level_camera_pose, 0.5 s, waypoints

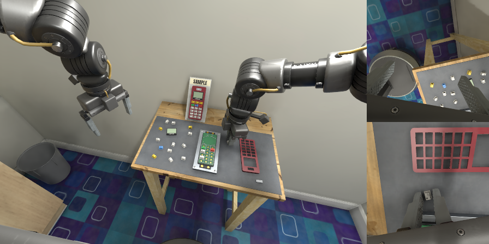R 182 524 389, 0 100 0, 7 0 -100, 18. L -224 389 365, 0 100 0, 64 0 77, 110. Base. Camera 541, 0 73 68, 100 0 0
R546631347500600500507500400018 L444597341500600500564500577110 B500500500

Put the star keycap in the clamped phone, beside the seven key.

R545631347500600500507500400006
